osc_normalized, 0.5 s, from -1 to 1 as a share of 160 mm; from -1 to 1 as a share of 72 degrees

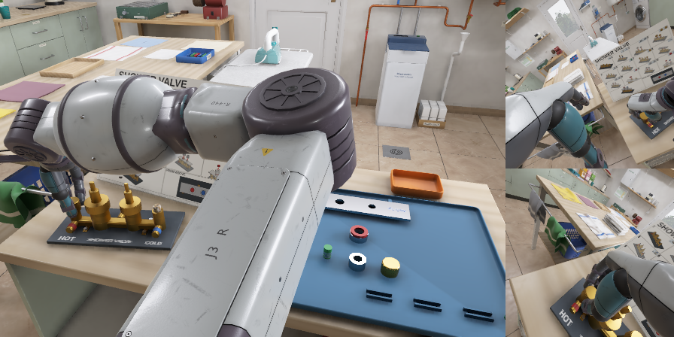R 726 190 66, 0 -1 -100, 88 47 0, 20, tips 22 36 153, 33 78 155, 8 76 154. L 674 348 314, 0 0 -100, -100 0 0, 119, tips 21 14 152, 30 -130 154, 6 -130 154. Camera 165 -341 547, 84 19 -51, 22 -98 -1

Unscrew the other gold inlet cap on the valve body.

[0.003, -0.002, 0.001, 0.001, -0.004, 0.348, 0.91, 0.000, 0.000, 0.000, 0.000, 0.000, 0.000, 0.000, 0.000, 0.000, 0.001, -0.001, 0.000, 0.000, 0.000, 0.000, -1.00, 0.000, 0.000, 0.000, 0.000, 0.000, 0.000, 0.000, 0.000, 0.000]
